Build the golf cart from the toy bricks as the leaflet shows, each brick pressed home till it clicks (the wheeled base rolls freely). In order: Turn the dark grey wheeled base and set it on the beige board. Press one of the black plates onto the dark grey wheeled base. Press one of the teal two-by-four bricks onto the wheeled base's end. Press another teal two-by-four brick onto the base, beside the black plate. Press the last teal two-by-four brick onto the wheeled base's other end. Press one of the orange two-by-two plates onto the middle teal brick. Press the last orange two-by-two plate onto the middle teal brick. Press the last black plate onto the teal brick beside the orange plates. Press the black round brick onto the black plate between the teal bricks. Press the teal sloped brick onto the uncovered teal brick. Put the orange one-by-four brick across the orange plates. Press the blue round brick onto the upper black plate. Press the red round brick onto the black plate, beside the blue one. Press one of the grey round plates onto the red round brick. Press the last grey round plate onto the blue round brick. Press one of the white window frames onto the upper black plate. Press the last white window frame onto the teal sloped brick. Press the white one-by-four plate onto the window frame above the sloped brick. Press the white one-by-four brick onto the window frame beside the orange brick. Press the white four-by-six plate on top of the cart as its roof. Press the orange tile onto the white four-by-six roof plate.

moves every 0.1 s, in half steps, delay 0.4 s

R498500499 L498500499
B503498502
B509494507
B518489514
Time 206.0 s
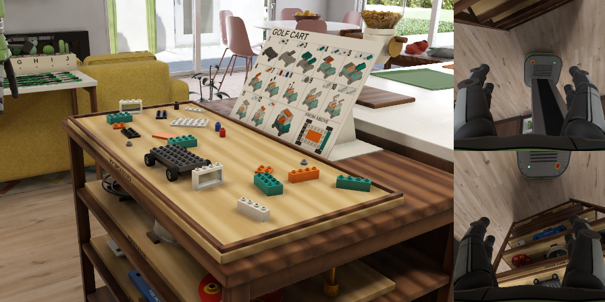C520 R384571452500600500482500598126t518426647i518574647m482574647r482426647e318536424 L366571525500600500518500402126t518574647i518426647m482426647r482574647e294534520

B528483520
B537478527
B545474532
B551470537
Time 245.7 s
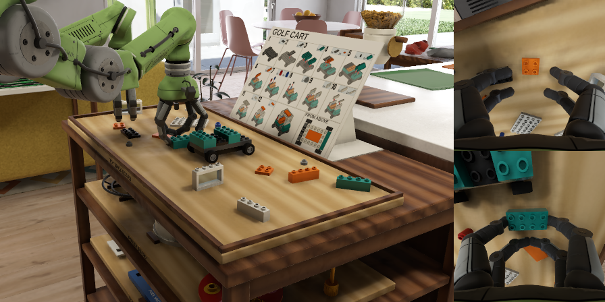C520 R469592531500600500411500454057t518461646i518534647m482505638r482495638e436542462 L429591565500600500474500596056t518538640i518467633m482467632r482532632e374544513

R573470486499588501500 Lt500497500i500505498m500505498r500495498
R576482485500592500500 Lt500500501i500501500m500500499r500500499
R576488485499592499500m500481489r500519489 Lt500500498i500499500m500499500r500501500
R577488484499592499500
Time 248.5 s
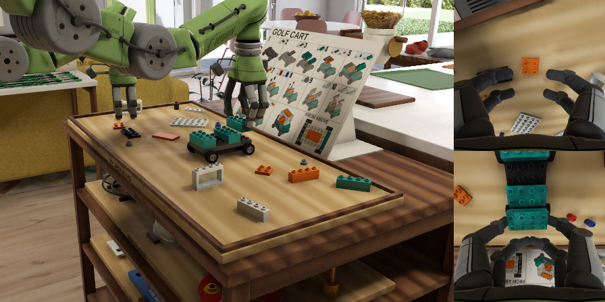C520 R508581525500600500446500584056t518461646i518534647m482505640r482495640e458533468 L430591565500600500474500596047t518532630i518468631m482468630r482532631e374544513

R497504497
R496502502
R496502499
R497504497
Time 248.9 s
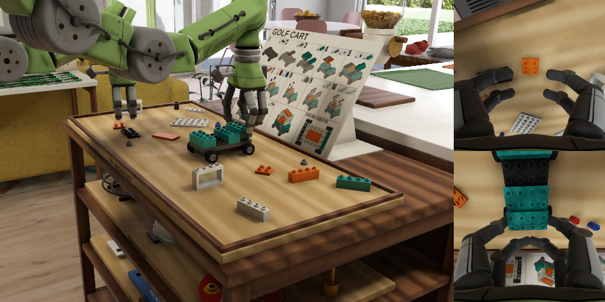C520 R508584525500600500446500584056t518461646i518534647m482505640r482495640e458535467 L429591565500600500474500596047t518532630i518468631m482468630r482532631e374544513

R498510496
R497518494
R495522493
R495528493
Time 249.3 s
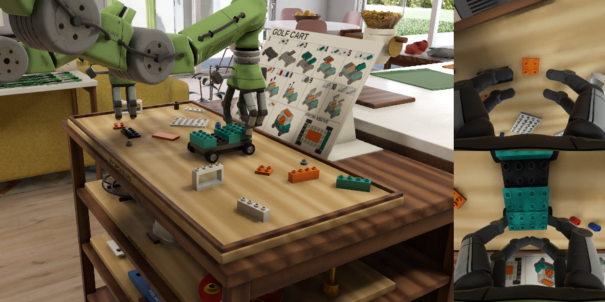C520 R508585525500600500446500584056t519461646i518534646m482505640r482495640e458535468 L429591565500600500474500596047t518532630i518468631m482468630r482532631e374544513

R495532493
R495532493 L503500500
R495530493
R495530493
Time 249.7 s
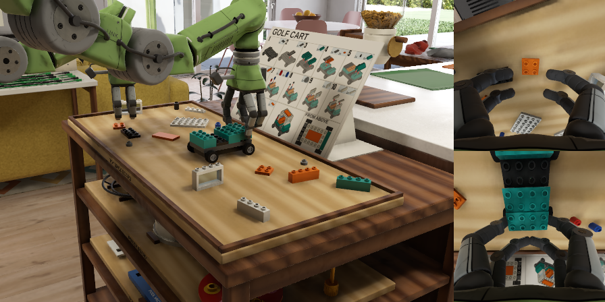C520 R508585525500600500446500584056t519462646i518534646m482505640r482495640e458535467 L429591565500600500474500596047t518532630i518468631m482468630r482532631e374544513

hold
hold
R497522494t500525494i500465489m500487493r500513493 L503508503t500497500i500504500m500504500r500496500
R498514496t500506499i500491499m500497498r500503498 L506516505500498500500t500496500i500505500m500505500r500495500
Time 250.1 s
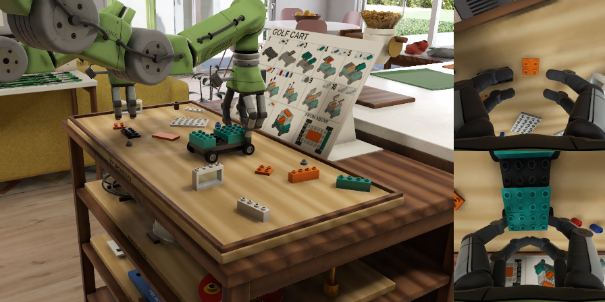C520 R508586525500600500446500584056t519462646i518534646m482505640r482495640e458535467 L429591565500600500474500596047t518532630i518468631m482468630r482532631e375544514

R500506497t500499500i500500501m500501500r500499500 L504520504i500505500r500495500
R500500497t500499500i500501500m500501500r500499500 L501518501t500494500i500505500m500505500r500495500
R500496497t500499500i500501500m500501500r500499500 L499514499i500505500m500505500r500495500
Rt500498500i500501500m500502500r500498500 L497510497i500505500m500505500r500495500
Rt500494500i500505500m500512503r500488503 L496506496t500498500i500505500m500505500r500495500
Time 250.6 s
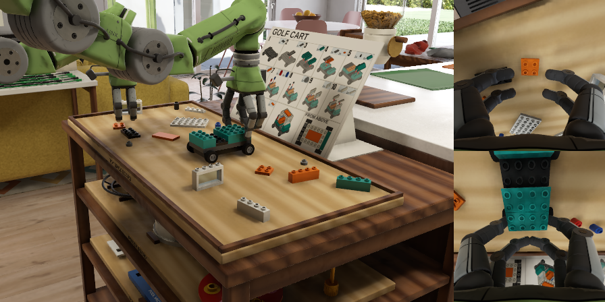C520 R507586525499600500446500584057t519461646i518534646m482506640r482495640e458535468 L430593565500600499473501596043t518530630i518471631m482471630r482529631e375545514

Rt500488500i500512500m500527505r500473505 Lt500498500i500505500m500505500r500495500
Rt500491501i500511500m500532506r500467506 Lt500497500i500505500m500505500r500495500
R499496499t500496501i500505500m500526504r500474504 L501500499t500497500i500505500m500505500r500495500
R498480496t500502500i500499500m500515501r500484501 Lt500496500i500505500m500505500r500495500
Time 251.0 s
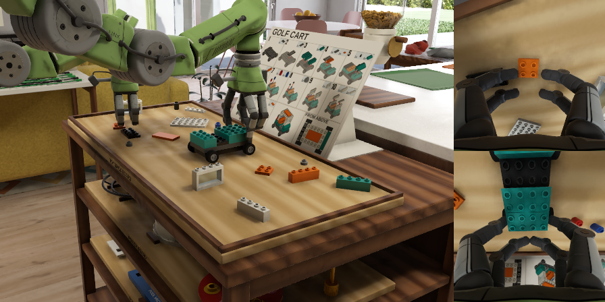C520 R508586525500600500446500584062t519458646i518537647m482508640r482493640e458535467 L430596566500600499473501596032t518524630i518477631m482477630r482523630e375547514

R501462487500504500500t500504500i500498500m500507500 Lt500496500i500505500m500505500r500495500
R507454460500516500500t500505500 Lt500496500i500505500m500505500r500495500
R511456432500528500500t500504500r500498500 Lt500496500i500505500m500505500r500495500
R515470410500542500500t500503500m500501500 Lt500501500i500500499m500505500r500495500
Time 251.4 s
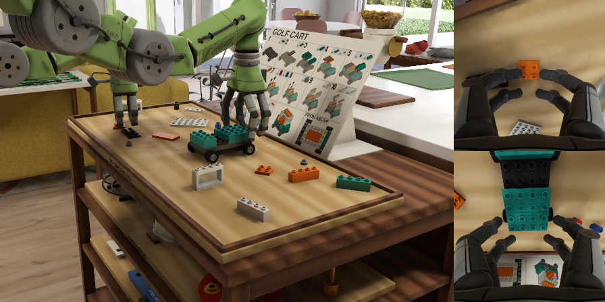C520 R508585525500600500446500584083t519448647i518547647m482538647r482463647e458535467 L430597566500600500473500596023t518521630i518482631m482482630r482518630e375547513

R517484402499552501500 Li500500499m500505500r500495500
R518492397499558501500 Lm500505500r500495500
R518494397499560501500 Lm500505500r500495500
R517494399499560501500 Lt500496499i500502499m500501499r500499499
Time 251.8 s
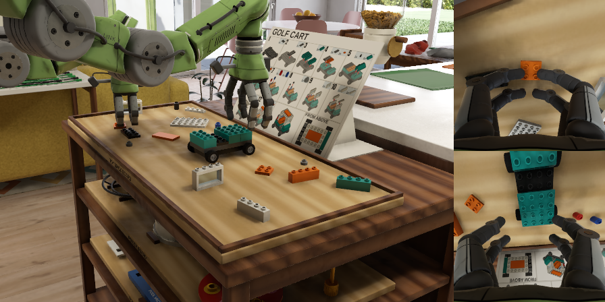C520 R510576515500600501459499591076t519454647i518546647m482544647r482456646e457537460 L430597566500600500473501596017t518518631i518486632m482488630r482511630e375547514

R517494399497558500500 Lt500493498i500507497m500505497r500495497
R515496400497550500500 L499496499t500496500i500502500m500503500r500497500
R516500406499542501500 L497492497t500496498i500505498m500504498r500496498
R511512432499528501500 L499482499t500493497i500509495m500507496r500492496
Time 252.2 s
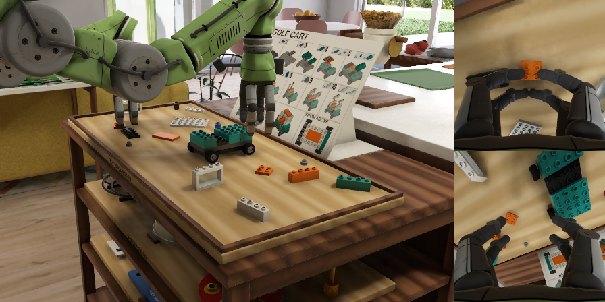C520 R513574494500600501499499600075t519455647i518546647m482545647r482455647e456540449 L430597566500600499473501596018t518519631i518486631m482493631r482507631e375547514

R508520459499514501500 L499476499t500492495i500512493m500511493r500489493
R503514481 L500474500m500510494
R500504494 L500476500
R497500500499500499500 L497482500
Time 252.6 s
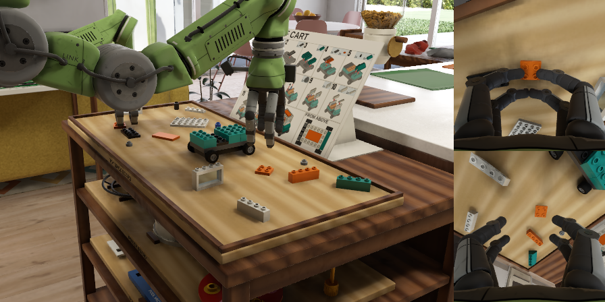C520 R517574477500600501530499595075t519455647i518546647m482545647r482455647e454540441 L430596565500600500473500596016t518517631i518485631m482494631r482506631e375547514

hold
hold
hold
hold
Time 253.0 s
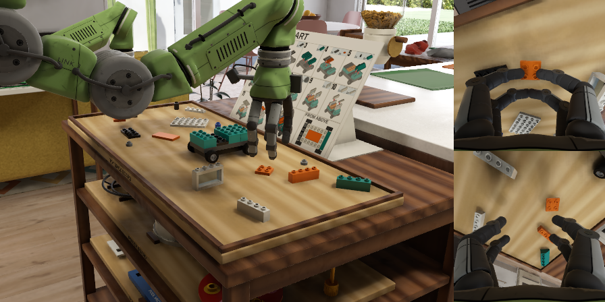C520 R518577471500600500536500593075t519455647i518546647m482545647r482455647e453542439 L430591566500600500473500596016t518517631i518485631m482494630r482506630e375544514

hold
L500500500
R497500500 L499500501
hold
hold
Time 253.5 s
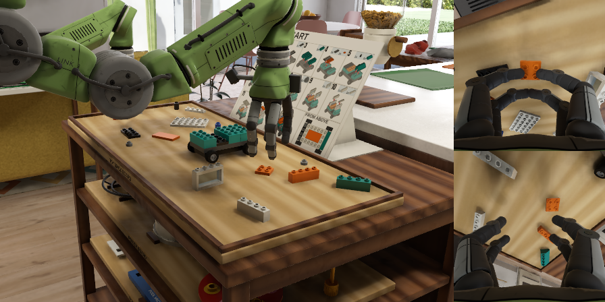C520 R518577471500600500536500593075t519455647i518546647m482545647r482455647e453542439 L430590565500600500473500596016t518517631i518485631m482494630r482506630e375544514

hold
Rt500499500i500501500m500502500r500498500
R499498499t500492502i500508502m500509502r500491502
Rt500484502i500518502m500519502r500481502
Rt500474500i500525500m500525500r500475500
Rt500482499i500521498m500521498r500480498
Rt500488498r500488498
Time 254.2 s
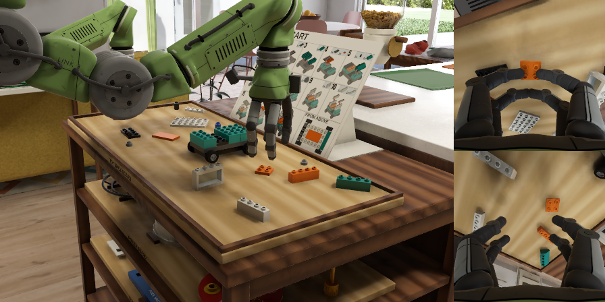C520 R518577471500600500536500593075t519455647i518546647m482545647r482455647e453542439 L430590566500600500473500596016t518517631i518485631m482494630r482506630e375544514

Rt500494499
Rt500497499 Lm500509494r500490494
Lm500508494r500491494
R499498499t500510500i500494500m500494500r500506500 L503490497m500509494
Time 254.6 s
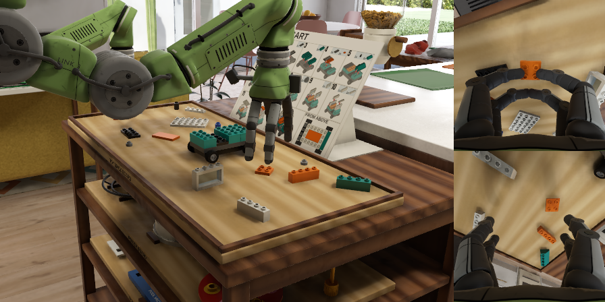C520 R518577471500600500536500593123t519430648i518569648m482569648r482431648e453542439 L430590566500600500473500596016t518517631i518485631m482494630r482506630e375544514

Rt500513500i500489500m500489500r500511500 L511472491
R499496499i500489500m500488500r500511500 L530466479500498500500
Rt500508499i500489499m500489499r500511499 L556472462500494500500
Rt500506500i500489500m500489500r500511500 L579480450500492500500
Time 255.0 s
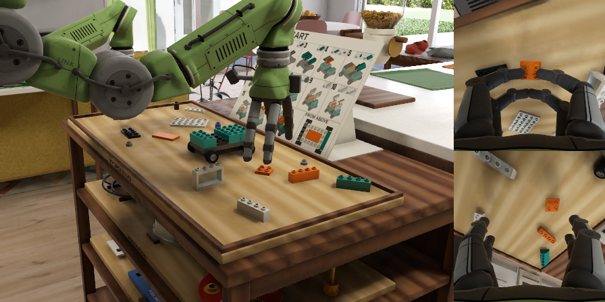C520 R518577471500600500536500593126t519426647i518574647m482574647r482426647e453542439 L430590566500600500473500596016t518517631i518485631m482494630r482506630e375544514

Rt500505500i500489500m500489500r500511500 L585486445500490500500
Rt500505500i500488500m500488500r500512500 L587490444500488500500
Rt500506500i500489499m500488498r500512499 L587490444499488499500
Rt500507500i500489494m500488493r500512494 L588490442500488497500
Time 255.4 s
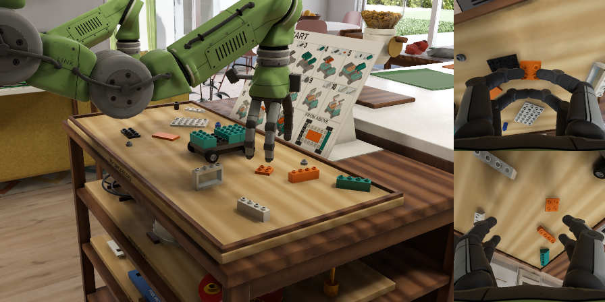C520 R518576472500600500536500593106t519439647i518561647m482561647r482439647e453542439 L437585562500600500471500596016t518517631i518485631m482494630r482505630e379542515

Rt500508500i500488489m500487488r500512489 L588490442500486497500
Rt500509498i500488485m500489486r500512485 L587490444500486497500
Rt500509494i500496493m500496493r500504493 L587490444499486499500
Rt500509491i500496494m500497495r500503494 L587490444499488499500
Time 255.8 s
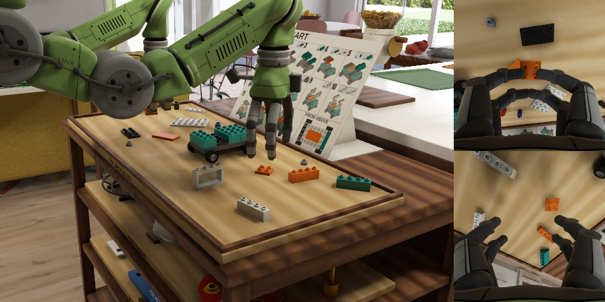C520 R518577472500600500536500593083t519447647i518546646m482545646r482454646e453542439 L458582549499600500463500593016t518517631i518485631m482494630r482505630e393541516

Rt500509488m500499498 L587490444500488497500
Rt500505494 L585492445500490497500
Rt500503495 L583494448500490497500
Rt500502497 L566500458
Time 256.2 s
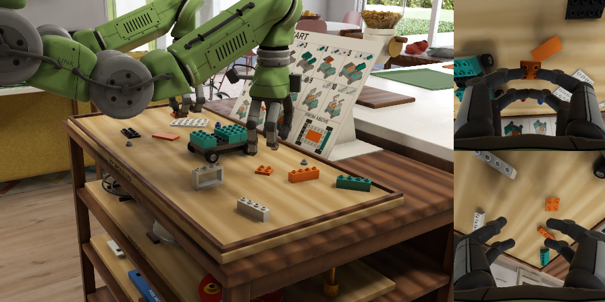C520 R518576471500600500536500593060t519457645i518533633m482532633r482467633e453542439 L474581538499600500454499589016t518517631i518485631m482494630r482505630e404539516

Rt500503498i500499500m500499500r500501500 L541510473498496496500
Rt500502502i500496499m500495499r500505499 L521512486
Rt500500501i500501500m500501500r500501500 L506506497
Rt500501498i500501500m500501500r500499500
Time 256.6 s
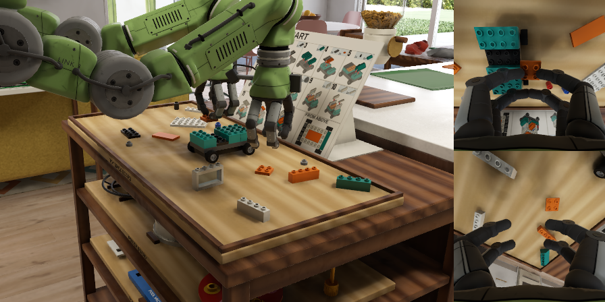C520 R518577471500600500536500593049t518466634i518531631m482531631r482468631e453542439 L495580525498600500447499585016t518517631i518485631m482494630r482505630e422533512

hold
hold
Rt500500499
hold
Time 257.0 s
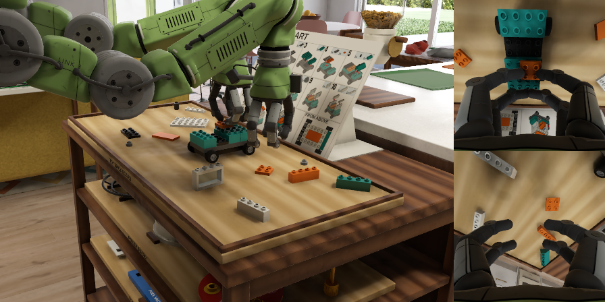C520 R518577471500600500536500593046t519468634i518529630m482529630r482471630e453542439 L500582522499600500446500584016t518517631i518485631m482494630r482505630e424532512

L496498502
hold
L496498502
hold
hold
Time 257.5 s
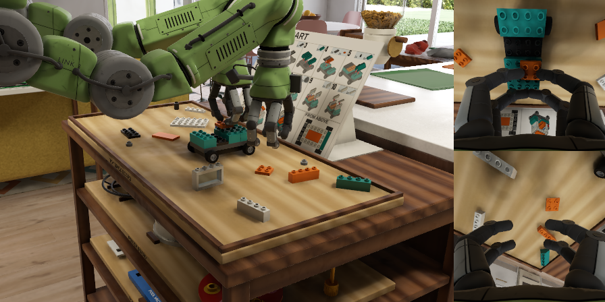C520 R518577471500600500536500593046t518469631i518531631m482531631r482469631e453542439 L500582523500600500446500584016t518517631i518485631m482494630r482505630e424533512

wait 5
L496502502
L496504504500498500500
L497506503
L499506499
L496504502
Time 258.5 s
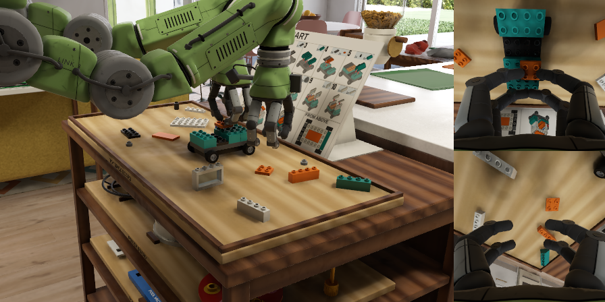C520 R518577471500600500536500593046t518469631i518531631m482531631r482469631e453542439 L499582523500600500446500584016t518517631i518485631m482494630r482505630e424533512

L494502503
hold
L496504502
L496512502
